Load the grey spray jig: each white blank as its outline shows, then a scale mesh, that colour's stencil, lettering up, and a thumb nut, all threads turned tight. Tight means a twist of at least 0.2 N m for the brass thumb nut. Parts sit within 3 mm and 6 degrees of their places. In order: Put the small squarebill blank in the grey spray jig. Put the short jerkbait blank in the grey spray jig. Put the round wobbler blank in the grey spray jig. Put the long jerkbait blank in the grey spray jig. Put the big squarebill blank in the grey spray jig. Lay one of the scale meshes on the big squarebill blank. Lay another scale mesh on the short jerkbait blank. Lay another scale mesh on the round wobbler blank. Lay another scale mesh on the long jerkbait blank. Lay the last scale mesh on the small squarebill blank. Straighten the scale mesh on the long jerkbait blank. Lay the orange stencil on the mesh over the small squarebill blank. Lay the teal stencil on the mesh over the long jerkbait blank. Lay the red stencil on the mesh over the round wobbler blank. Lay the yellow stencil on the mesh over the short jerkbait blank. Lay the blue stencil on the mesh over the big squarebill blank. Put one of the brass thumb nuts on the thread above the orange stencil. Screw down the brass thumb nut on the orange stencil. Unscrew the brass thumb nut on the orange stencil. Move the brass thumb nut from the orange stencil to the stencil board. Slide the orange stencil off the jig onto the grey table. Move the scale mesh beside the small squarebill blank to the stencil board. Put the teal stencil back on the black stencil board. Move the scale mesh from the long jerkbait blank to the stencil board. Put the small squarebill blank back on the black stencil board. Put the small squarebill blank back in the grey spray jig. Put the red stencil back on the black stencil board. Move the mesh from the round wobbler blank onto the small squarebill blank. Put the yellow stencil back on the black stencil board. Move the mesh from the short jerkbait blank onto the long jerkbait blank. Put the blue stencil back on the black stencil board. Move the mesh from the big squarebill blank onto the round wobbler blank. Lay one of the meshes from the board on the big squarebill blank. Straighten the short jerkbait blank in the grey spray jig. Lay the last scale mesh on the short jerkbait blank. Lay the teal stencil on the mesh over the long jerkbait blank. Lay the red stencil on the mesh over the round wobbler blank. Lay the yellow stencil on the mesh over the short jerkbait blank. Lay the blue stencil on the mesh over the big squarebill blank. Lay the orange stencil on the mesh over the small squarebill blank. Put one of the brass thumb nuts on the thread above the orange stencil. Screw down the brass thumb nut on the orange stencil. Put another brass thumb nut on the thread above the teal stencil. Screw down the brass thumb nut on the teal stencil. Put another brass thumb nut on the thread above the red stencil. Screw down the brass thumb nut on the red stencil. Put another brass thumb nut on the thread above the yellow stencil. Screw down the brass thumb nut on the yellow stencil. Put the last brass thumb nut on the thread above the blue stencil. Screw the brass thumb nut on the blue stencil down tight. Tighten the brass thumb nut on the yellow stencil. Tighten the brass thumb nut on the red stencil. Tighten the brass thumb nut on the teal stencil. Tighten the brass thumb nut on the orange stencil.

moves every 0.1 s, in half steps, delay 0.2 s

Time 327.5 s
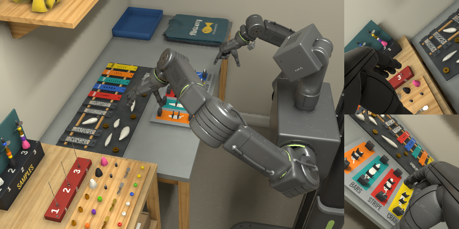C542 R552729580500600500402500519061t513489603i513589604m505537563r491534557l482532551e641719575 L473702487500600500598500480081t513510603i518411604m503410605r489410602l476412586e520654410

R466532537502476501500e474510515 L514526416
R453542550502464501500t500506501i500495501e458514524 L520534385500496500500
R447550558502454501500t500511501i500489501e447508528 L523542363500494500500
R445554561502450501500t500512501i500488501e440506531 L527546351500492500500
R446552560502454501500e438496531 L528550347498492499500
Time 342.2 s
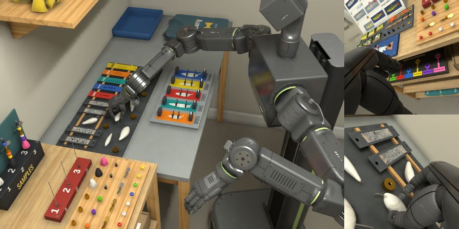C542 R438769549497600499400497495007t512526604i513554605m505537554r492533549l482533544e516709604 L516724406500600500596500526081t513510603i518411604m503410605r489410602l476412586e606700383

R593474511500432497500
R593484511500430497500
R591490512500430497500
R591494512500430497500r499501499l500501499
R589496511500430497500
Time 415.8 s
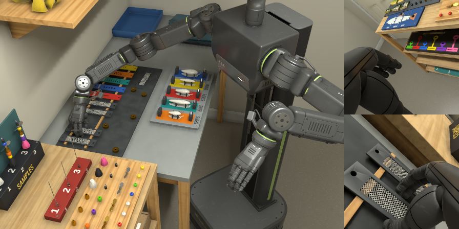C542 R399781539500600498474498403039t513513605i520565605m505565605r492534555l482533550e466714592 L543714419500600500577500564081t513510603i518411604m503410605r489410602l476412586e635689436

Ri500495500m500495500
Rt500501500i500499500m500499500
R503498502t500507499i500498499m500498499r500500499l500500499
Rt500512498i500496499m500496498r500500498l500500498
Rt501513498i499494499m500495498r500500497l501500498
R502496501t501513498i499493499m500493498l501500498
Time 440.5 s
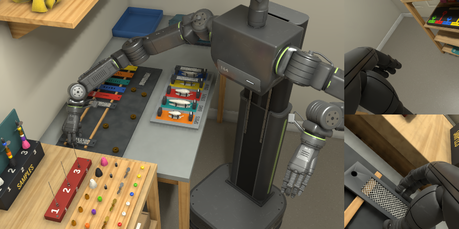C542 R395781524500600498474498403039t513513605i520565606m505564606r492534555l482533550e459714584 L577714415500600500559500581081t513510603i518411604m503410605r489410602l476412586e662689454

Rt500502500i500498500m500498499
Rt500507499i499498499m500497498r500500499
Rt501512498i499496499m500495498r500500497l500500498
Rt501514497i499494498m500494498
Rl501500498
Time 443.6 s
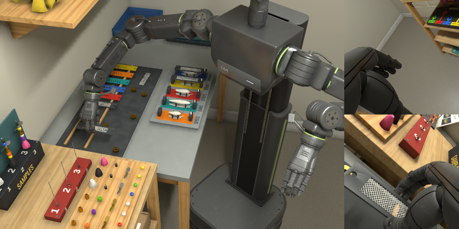C542 R416764524501600498474498403034t513515604i520561606m505561605r492534548l482534543e460701607 L577713415500600500559500581081t513510603i518411604m503410605r489410602l476412586e662688454

R500436503e500446500 L503438502e498446496
R502436501e500444500 L503436502e498444496
R502442501e500446500 L502440501e498444499
R502446501e498446499 L502444501e498444499
R502450501e500452497 L502450501e500448500
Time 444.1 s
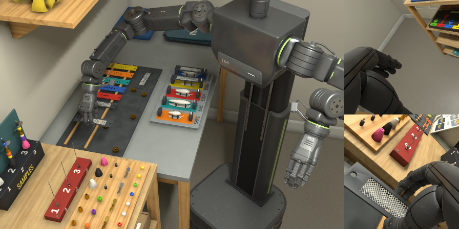C542 R416752524501600498474498403034t513515604i520561606m505561605r492534548l482534543e460690607 L577701415500600500559500581081t513510603i518411604m503410605r489410602l476412586e661678453

R502448501e500450500 L502450501e500448500
R502450501e501452498 L500452503e498450499
R502450501e500450497 L500450503e498448499
R502456501e500450497 L502456501e502448501
R502468501e500462497 L502468501e502458501
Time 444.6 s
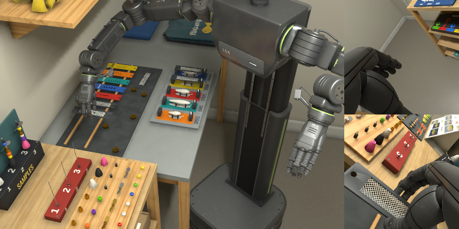C542 R416741524501600498474498403034t513515604i520561606m505561605r492534548l482534543e460679607 L577690415500600500559500581081t513510603i518411604m503410605r489410602l476412586e661666453

hold
hold
hold
hold
B498498499
B491490494
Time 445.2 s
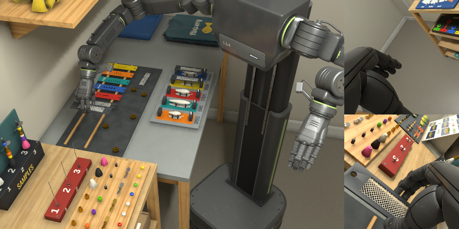C542 R416737524501600498474498403034t513515604i520561606m505561605r492534548l482534543e460674607 L577687415500600500559500581081t513510603i518411604m503410605r489410602l476412586e662661454

B481479486
B472469479
B465463475
B462459473
B463459474
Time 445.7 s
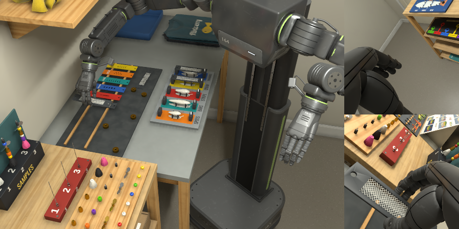C542 R415737545500600498469499405034t513515604i520561606m505561605r492534548l482534543e464674632 L570687428500600500562500578081t513510603i518411604m503410605r489410602l476412586e656661466

R502498494 B467464476
B473472481
L504504488 B483482487
B493492495
hold
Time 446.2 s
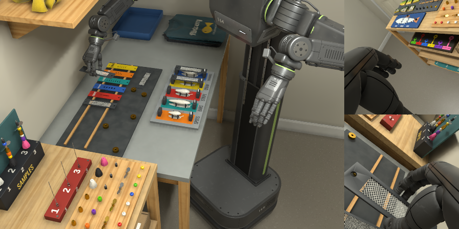C542 R415737587501600497461498408034t513515604i520561606m505561605r492534548l482534543e470674663 L559686458501600499569500572081t513510603i518411604m503410605r489410602l476412586e648661484

hold
hold
hold
hold
hold
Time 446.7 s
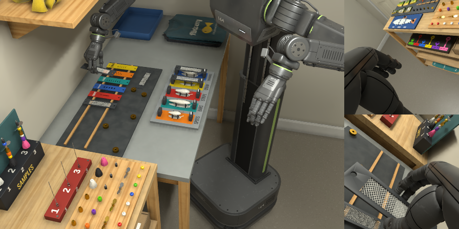C542 R415737587501600498461499408034t513515604i520561606m505561605r492534548l482534543e470674664 L559687457500600500569500572081t513510603i518411604m503410605r489410602l476412586e648661484

hold
hold
hold
hold
hold
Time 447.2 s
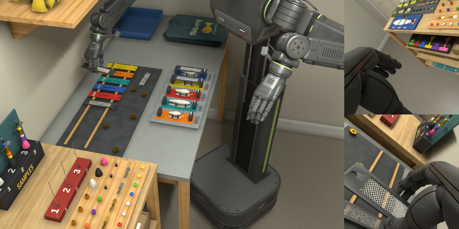C542 R415737588500600498461498408034t513515604i520561606m505561605r492534548l482534543e470674664 L559686458500600500569500572081t513510603i518411604m503410605r489410602l476412586e648661484

hold
R502486501
R502478501
R509478502
R519488501
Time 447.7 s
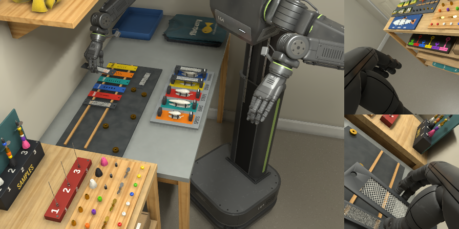C542 R415736588500600498461498408034t513515604i520561606m505561605r492534548l482534543e470674664 L559686458500600500569500572081t513510603i518411604m503410605r489410602l476412586e648661484

R545502503500498500500
R574518507
R606532511500496500500
R631540511
R645544512498494499500
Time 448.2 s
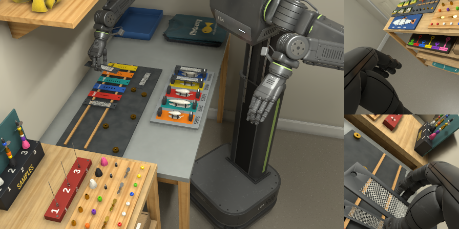C542 R423736589500600498461498408034t513515604i520561606m505561605r492534548l482534543e473671670 L559686458500600500569500572081t513510603i518411604m503410605r489410602l476412586e648661484

R651546511498494499500
R652546512498492499500
R653548511
R653546511500492497500
R652546512
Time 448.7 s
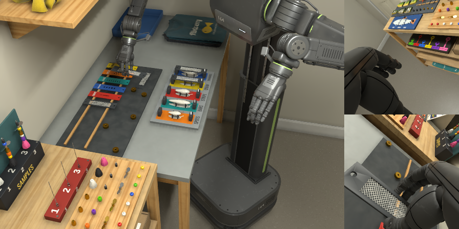C542 R454746592500600498465498406034t513515604i520561606m505561605r492534548l482534543e479668678 L559686458500600500569500572081t513510603i518411604m503410605r489410602l476412586e648661484

R651546511500492500500
R651546511
R648544512500494500500
R641544511498494499500
R619542510
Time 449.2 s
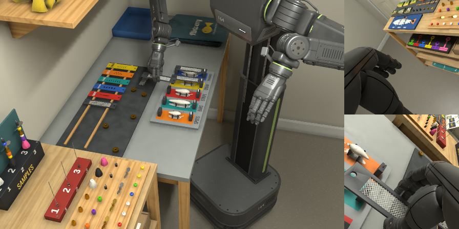C542 R486757594500600499470499405034t513515604i520561606m505561605r492534548l482534543e484674680 L559686458500600500569500572081t513510603i518411604m503410605r489410602l476412586e648661484

R591540507e522552494
R555536506
R528534503
R509522502
Ri499493498m500494499r500501499l500501499
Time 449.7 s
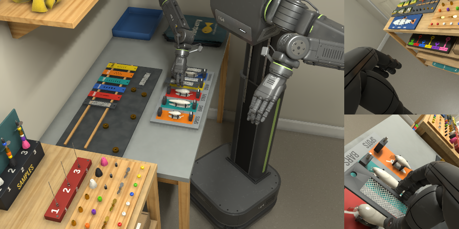C542 R507765596501600498472498404034t513515604i520561606m505561605r492534548l482534543e488685680 L559686458500600500569500572081t513510603i518411604m503410605r489410602l476412586e648661484

hold
hold
hold
hold
R499500502
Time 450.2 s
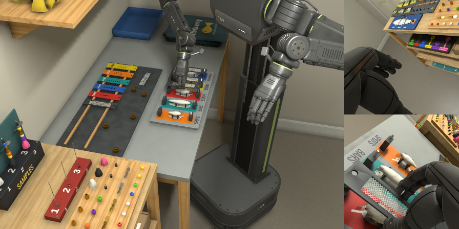C542 R507767596501600498472498404034t513515604i520561605m506561606r492535547l482535542e488686679 L559686458500600500569500572081t513510603i518411604m503410605r489410602l476412586e648661484

hold
R499502502
hold
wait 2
R502502504502494504500
R502504507502492507500
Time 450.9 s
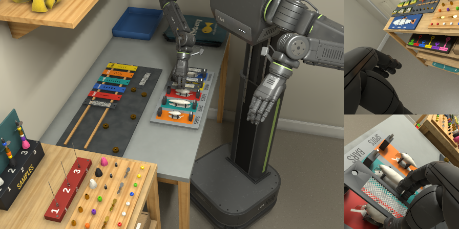C542 R507768596501600498472498404034t513515604i520561605m506561606r492535547l482535542e488686679 L559686458500600500569500572081t513510603i518411604m503410605r489410602l476412586e648661484

R502508507502492507500
R502510504
R502512501
R500512500
R500514500
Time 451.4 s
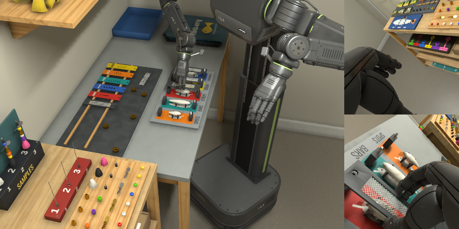C542 R507769597498600499476499403034t513515604i520561605m506561606r492535547l482535542e489686679 L559686458500600500569500572081t513510603i518411604m503410605r489410602l476412586e648661484

R500514503
R500514503
R502512501t500510499i499495499m499495499
R502510501500500497500t500503500i500498500m500498500
Rt500499500i500501500m500501500
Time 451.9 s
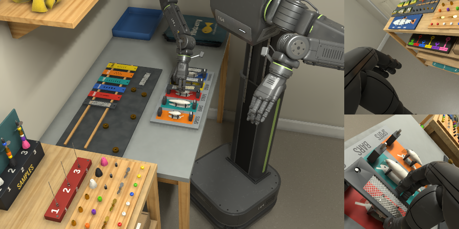C542 R507772597497600499476499403034t513515604i520561605m506561606r492535547l482535542e489688678 L559686458500600500569500572081t513510603i518411604m503410605r489410602l476412586e648661484

Rt500495500i500504500m501505500
Rt500494500i500505500m500506500r500500501l500500501
Rt500492500i500508500m500509499r500498502
Rr500499505l500498504
Rt500497500i500505500r500499504l501498505
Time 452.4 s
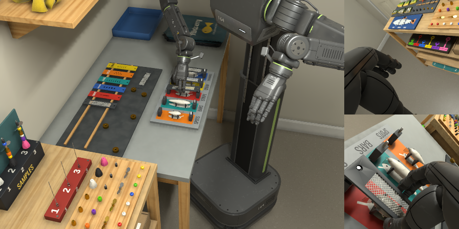C542 R507773597499600499476499403038t513513604i520563605m506564606r492535547l482535543e489689678 L559686458500600500569500572081t513510603i518411604m503410605r489410602l476412586e648661484

Rl500499503
R500492503t500501500m500499500r500501503
R500478503l500500501
R490462500r500500503
R471450496l501499503
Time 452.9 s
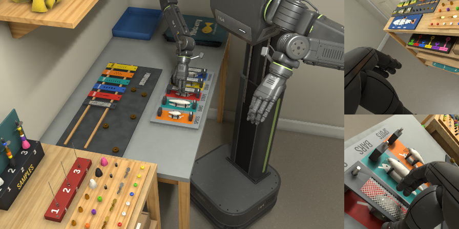C542 R507773597499600499476499403048t513509604i520569605m506570605r492534553l482534547e489688679 L559686458500600500569500572081t513510603i518411604m503410605r489410602l476412586e648661484

R434452491
R396464486
R365478481
R347488479
R341494477498502499500
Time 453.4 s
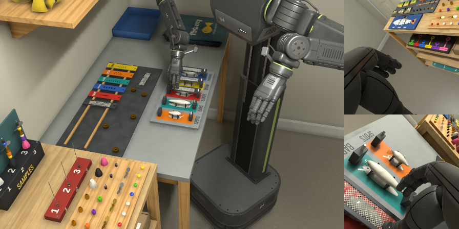C542 R495764595499600499476499403047t513509604i520569605m506569605r492534555l482533550e484679678 L559686458500600500569500572081t513510603i518411604m503410605r489410602l476412586e648661484

R338496478
R337498475
R337498475e447488441
R336496476e446486435
R333494477e449496428
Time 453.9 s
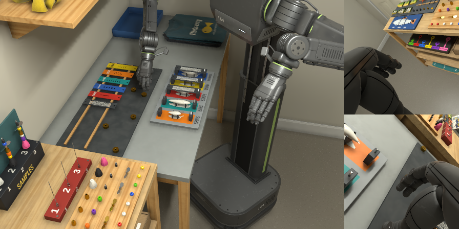C542 R461764590500600499476499403047t513509604i520569605m506569605r492534555l482533550e475676670 L559686458500600500569500572081t513510603i518411604m503410605r489410602l476412586e648661484

R335496475499502502500
R337502475
R355516478
R384534482497500500500
R424548489
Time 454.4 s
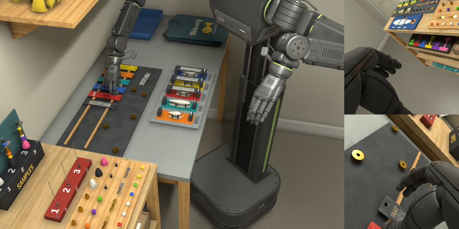C542 R425764584500600499475499403047t513509604i520569605m506569605r492534555l482533550e467681653 L559686458500600500569500572081t513510603i518411604m503410605r489410602l476412586e648661484

R462550494
R488540499
R502524501
hold
hold
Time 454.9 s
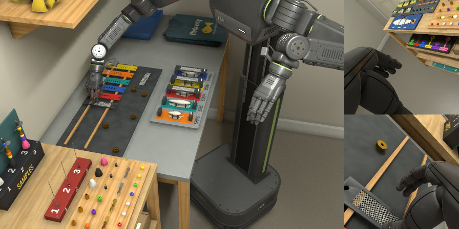C542 R411773581500600498475498403047t513509604i520569605m506569605r492534555l482533550e467691641 L559686458500600500569500572081t513510603i518411604m503410605r489410602l476412586e648661484

hold
hold
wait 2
R503498502
hold
hold
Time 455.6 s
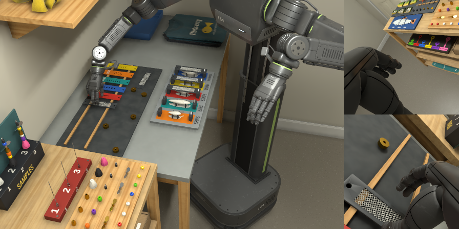C542 R412774581500600498475498403047t513509604i520569605m506569605r492534555l482533550e467691641 L559686458500600500569500572081t513510603i518411604m503410605r489410602l476412586e648661484

hold
R498502503t500499500m500501500
R496506505500502500500
R496510505
R498514503
R499520502
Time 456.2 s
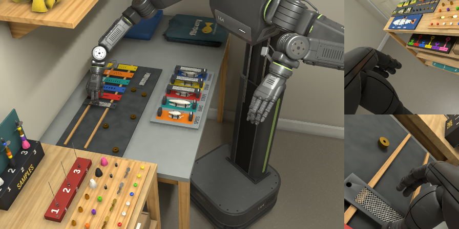C542 R411774582500600498474498403048t513509604i520569605m506570605r492534555l482533550e467692640 L559686458500600500569500572081t513510603i518411604m503410605r489410602l476412586e648661484

R502524501
R502524501
R504522501
R502516501
R502510501t500503500i500497500m500497500
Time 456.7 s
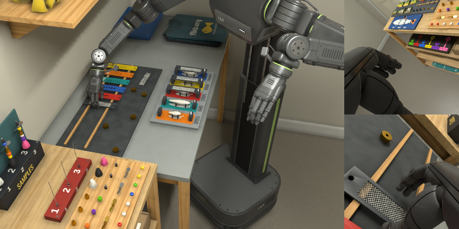C542 R411779582500600498474498403049t513509604i520569605m506570605r492534555l482533550e469695636 L559686458500600500569500572081t513510603i518411604m503410605r489410602l476412586e648661484

R502504501498500499500t500505500i500495500m500495500
R502500501500500497500t500505500i500495500
Rt500505500i500495500m500495500
Rt500504500i500495500m500495500
Rt500504500i500496500m500495500
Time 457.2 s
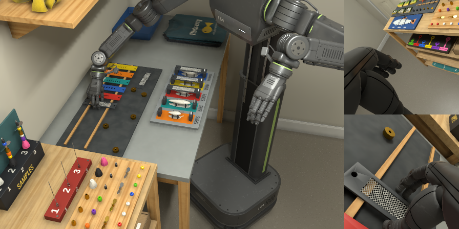C542 R411781582501600498474498403040t513513604i520565605m506565605r492534555l482533550e469697633 L559686458500600500569500572081t513510603i518411604m503410605r489410602l476412586e648661484

Rt500499500i500501500m500495500
Rt500504500i500499500m500499500
Rt500509499i499497500m499498499r500500498l500500498
Rt501514497i499494499m499497498
Rt500512498i499495499m500495498r500500497l501500498
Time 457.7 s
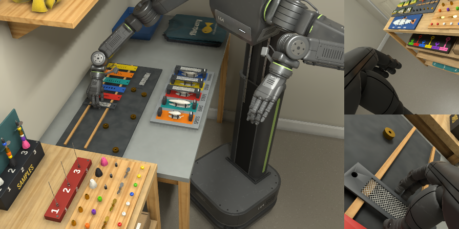C542 R411781582501600498474498403036t513514605i520562605m506562605r492534555l482533550e469696633 L559686458500600500569500572081t513510603i518411604m503410605r489410602l476412586e648661484

R500492503t501512498i500493499m500493499l501500498
R502478501m500493499r499500498
R509456502r499500498l500500498
R524432501r500500498l500500498e484442573
R557422500e486424594
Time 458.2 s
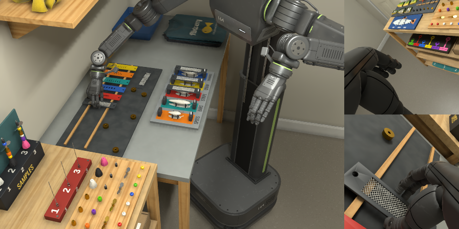C542 R411779582501600498474498403034t513515604i520562605m505562605r492534552l483533547e468694637 L559686458500600500569500572081t513510603i518411604m503410605r489410602l476412586e648661484

R598428498t500513498i499494499r500500498l500500498e492414598
R632444495
R652462492
R662478492
R667488489498498496500r500501499l500501499
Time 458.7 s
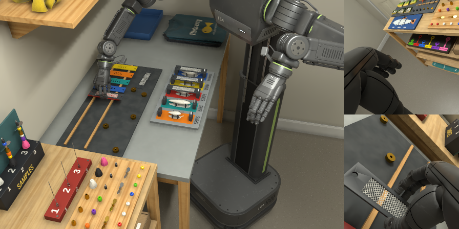C542 R427765581500600499474499403034t513515604i520562605m505562605r492534549l482533544e466678656 L559686458500600500569500572081t513510603i518411604m503410605r489410602l476412586e648661484

R670494488
R667496489498498499500
R664496489
R662496490t501513498r500501499l500501500
R659496490497500500500
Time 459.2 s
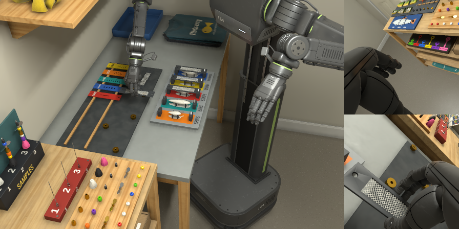C542 R462763580501600499475499403034t512515604i520562605m505562605r492535548l482534543e473680666 L559686458500600500569500572081t513510603i518411604m503410605r489410602l476412586e648661484

R654498489
R639500490
R612506493
R580514496
R546524499498498499500
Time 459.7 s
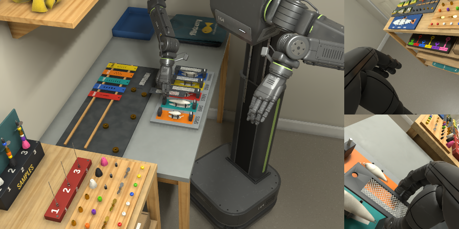C542 R495763578501600498475498403034t512516605i520562605m505562605r492535547l482535543e480691667 L559686458500600500569500572081t513510603i518411604m503410605r489410602l476412586e648661484

R520524500
R506516502
hold
R500502503
hold
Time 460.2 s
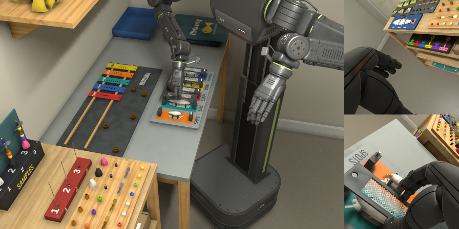C542 R503767577501600497476498403034t512516605i520562605m505562605r492535547l482535543e483695666 L559686458500600500569500572081t513510603i518411604m503410605r489410602l476412586e648661484

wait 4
R499500502
hold
hold
hold
R503502502500502500500
R503506502
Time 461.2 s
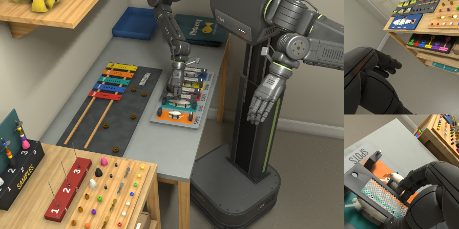C542 R502768577501600497476498403034t512516605i520562605m505562605r492535547l482535543e483695666 L559686458500600500569500572081t513510603i518411604m503410605r489410602l476412586e648661484

R503508502
R502510504500502500500
R502512504t502513498r499501500
R500514503
R500514503
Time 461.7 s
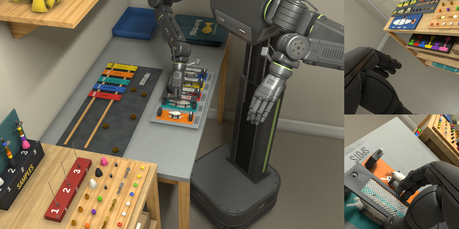C542 R503769577501600497475498403034t513516605i520562605m505562605r492536547l482535543e483696666 L559686458500600500569500572081t513510603i518411604m503410605r489410602l476412586e648661484

R502514501
R502514501
R502514501t501509498i499495499m500495498
Rt500503500i500498500m500498500
R500506503t500499500i500501500m500501500
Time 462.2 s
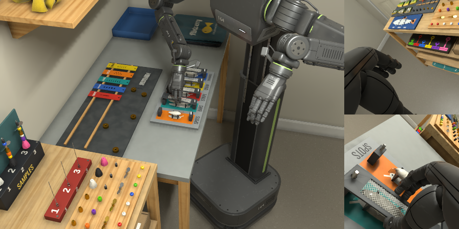C542 R503772577501600497474498403034t513515605i520562605m505561605r491536547l482535543e484698666 L559686458500600500569500572081t513510603i518411604m503410605r489410602l476412586e648661484

R500504503500500497500t500499500i500502500m500502500
Rt500498500i500502500m500503500
Rt500498500i500503500m500503500
Rt500495500i500506500m500506500r500500501l500500501
Ri500506500m500506500r500498503
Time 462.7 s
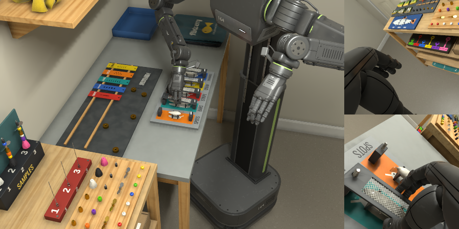C542 R503773577503600497474498403039t513513605i520564605m505564605r491536547l482535543e484698665 L559686458500600500569500572081t513510603i518411604m503410605r489410602l476412586e648661484

Rr500499503l501499504
Rt499500500i500500499m500501500r500499505l500499503
R502490501t499500500i500499500
R500476503r500500503l500500501
R491462508499506502500l501500501
